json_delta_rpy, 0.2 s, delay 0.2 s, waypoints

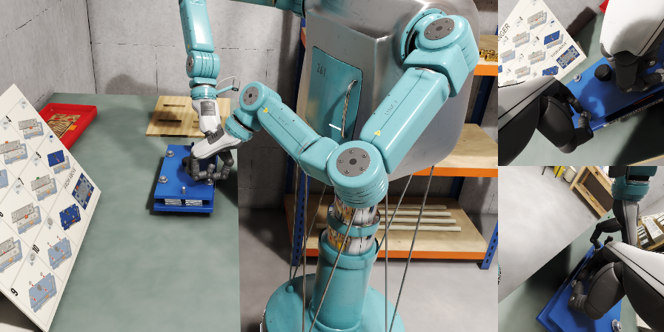R 393 -98 59, 0 0 -100, 30 96 0, 2, tips 17 33 106, 18 56 109, 7 44 73. L 445 15 58, 0 0 -100, -98 21 0, 1, tips 18 -34 106, 18 -58 108, 7 -44 73. Base. Camera 799 900 635, -40 -78 -49, -90 43 5

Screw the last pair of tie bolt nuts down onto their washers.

{"right": {"position": {"x": -0.9, "y": -1.8, "z": -2.0}, "rotation": {"roll": -0.3, "pitch": 0.4, "yaw": -19.6}, "grip": 0.00, "thumb": {"thumb_x": 3.0, "thumb_y": 22.6, "thumb_z": -13.9}, "index": {"index_x": 5.4, "index_y": -21.7, "index_z": -16.9}, "middle": {"middle_x": 0.0, "middle_y": 0.0, "middle_z": -4.3}}, "left": {"position": {"x": -0.9, "y": -1.8, "z": 0.0}, "rotation": {"roll": -0.3, "pitch": -0.1, "yaw": -25.4}, "grip": 0.00, "thumb": {"thumb_x": 0.0, "thumb_y": -4.0, "thumb_z": -1.9}, "index": {"index_x": 1.0, "index_y": 7.2, "index_z": -2.8}, "middle": {"middle_x": 0.0, "middle_y": 0.1, "middle_z": -2.3}}, "base": {"forward": -0.1, "left": -0.2, "turn_left": 0.0}}
